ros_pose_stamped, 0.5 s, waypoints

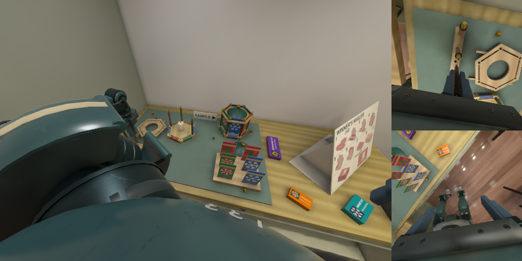R 329 -126 398, 0 0 -100, 0 -100 0, 110. L 161 630 118, 0 1 -100, 86 51 0, 10. Base. Head 48 44. Camera 84 61 594, 48 54 -69, 74 -67 0
right_pose: {position: {x: 0.3290, y: -0.1256, z: 0.3982}, orientation: {x: -1.000, y: 0.000, z: 0.000, w: 0.000}}
right_gripper: {position: 0.1100}
left_pose: {position: {x: 0.1605, y: 0.6296, z: 0.1184}, orientation: {x: -0.495, y: -0.869, z: -0.003, w: 0.004}}
left_gripper: {position: 0.0105}
base: {forward: 0.0000, left: 0.0000, turn_left: 0.000}
head: {pan: 0.838, tilt: 0.766}

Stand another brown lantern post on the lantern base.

right_pose: {position: {x: 0.3295, y: -0.1255, z: 0.3978}, orientation: {x: -1.000, y: 0.000, z: 0.000, w: 0.000}}
left_pose: {position: {x: 0.3264, y: 0.5875, z: 0.1872}, orientation: {x: -0.494, y: -0.869, z: -0.003, w: -0.001}}
left_gripper: {position: 0.0000}
base: {forward: 0.0001, left: 0.0000, turn_left: 0.000}
